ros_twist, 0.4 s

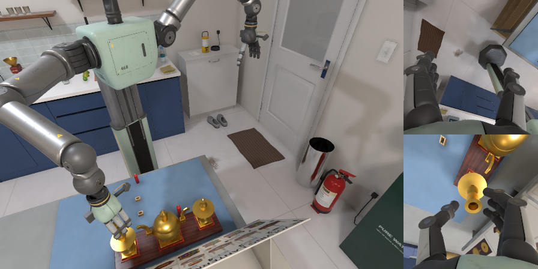R 557 -447 232, 0 0 -100, 99 15 0, 56, tips 0 -32 145, 23 31 147, 0 41 147, -23 32 147. L 455 471 517, 0 0 -100, 0 -100 0, 126, tips 0 76 145, 23 -74 147, 0 -74 147, -23 -74 147. Base. Camera 1035 -498 906, -54 56 -63, 74 68 -3

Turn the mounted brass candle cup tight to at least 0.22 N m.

right_twist: {linear: {x: 0.004, y: -0.009, z: 0.000}, angular: {x: 0.00, y: 0.00, z: 1.99}}
right_gripper: {position: 0.052}
right_thumb: {thumb_x: 0.000, thumb_y: 0.000, thumb_z: 0.000}
right_index: {index_x: 0.000, index_y: 0.000, index_z: 0.000}
right_middle: {middle_x: 0.000, middle_y: -0.006, middle_z: 0.000}
right_ring: {ring_x: 0.000, ring_y: 0.000, ring_z: 0.000}
left_twist: {linear: {x: 0.000, y: 0.000, z: 0.000}, angular: {x: 0.00, y: 0.00, z: 0.00}}
left_gripper: {position: 0.126}
left_thumb: {thumb_x: 0.000, thumb_y: 0.000, thumb_z: 0.000}
left_index: {index_x: 0.000, index_y: 0.000, index_z: 0.000}
left_middle: {middle_x: 0.000, middle_y: 0.000, middle_z: 0.000}
left_ring: {ring_x: 0.000, ring_y: 0.000, ring_z: 0.000}
cmd_vel: {linear: {x: 0.000, y: 0.000}, angular: {z: 0.000}}
